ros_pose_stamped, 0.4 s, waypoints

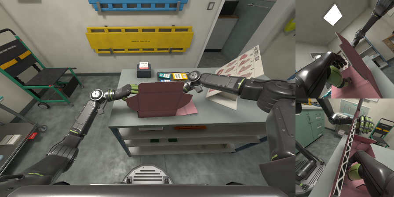R 443 -135 895, -38 8 -92, 4 100 7, 0, tips 0 45 121, 19 41 122, 5 55 126, -10 43 56, -22 42 51. L 463 42 972, 8 -82 -56, -7 56 -83, 43, tips 15 -18 125, 21 -77 126, 4 -76 125, -13 -76 122, -27 -79 109. Base. Head 0 49. Camera 99 0 1386, 66 0 -75, 0 -100 0
right_pose: {position: {x: 0.4429, y: -0.1345, z: 0.8948}, orientation: {x: -0.013, y: -0.980, z: -0.039, w: 0.197}}
right_gripper: {position: 0.0000}
right_thumb: {thumb_x: -0.0003, thumb_y: 0.0448, thumb_z: 0.1207}
right_index: {index_x: 0.0187, index_y: 0.0412, index_z: 0.1215}
right_middle: {middle_x: 0.0050, middle_y: 0.0548, middle_z: 0.1260}
right_ring: {ring_x: -0.0097, ring_y: 0.0425, ring_z: 0.0560}
right_little: {little_x: -0.0220, little_y: 0.0419, little_z: 0.0506}
left_pose: {position: {x: 0.4628, y: 0.0422, z: 0.9720}, orientation: {x: -0.048, y: 0.882, z: -0.468, w: 0.019}}
left_gripper: {position: 0.0434}
left_thumb: {thumb_x: 0.0147, thumb_y: -0.0178, thumb_z: 0.1247}
left_index: {index_x: 0.0207, index_y: -0.0767, index_z: 0.1257}
left_middle: {middle_x: 0.0038, middle_y: -0.0758, middle_z: 0.1253}
left_ring: {ring_x: -0.0126, ring_y: -0.0760, ring_z: 0.1219}
left_little: {little_x: -0.0272, little_y: -0.0787, little_z: 0.1093}
base: {forward: 0.0000, left: 0.0000, turn_left: 0.000}
head: {pan: 0.001, tilt: 0.850}

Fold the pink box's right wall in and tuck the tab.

right_pose: {position: {x: 0.4425, y: -0.1339, z: 0.8902}, orientation: {x: -0.009, y: -0.980, z: -0.038, w: 0.197}}
right_thumb: {thumb_x: 0.0177, thumb_y: 0.0711, thumb_z: 0.1095}
right_index: {index_x: 0.0198, index_y: 0.0373, index_z: 0.1193}
right_middle: {middle_x: 0.0051, middle_y: 0.0372, middle_z: 0.1160}
right_ring: {ring_x: -0.0098, ring_y: 0.0427, ring_z: 0.0560}
right_little: {little_x: -0.0217, little_y: 0.0419, little_z: 0.0505}
left_pose: {position: {x: 0.4628, y: 0.0462, z: 0.9620}, orientation: {x: -0.047, y: 0.881, z: -0.470, w: 0.018}}
left_gripper: {position: 0.0286}
left_thumb: {thumb_x: 0.0148, thumb_y: -0.0234, thumb_z: 0.1246}
left_index: {index_x: 0.0207, index_y: -0.0679, index_z: 0.1257}
left_middle: {middle_x: 0.0038, middle_y: -0.0684, middle_z: 0.1253}
left_ring: {ring_x: -0.0126, ring_y: -0.0678, ring_z: 0.1219}
left_little: {little_x: -0.0277, little_y: -0.0689, little_z: 0.1091}
base: {forward: 0.0001, left: -0.0001, turn_left: 0.000}
head: {pan: 0.005, tilt: 0.842}
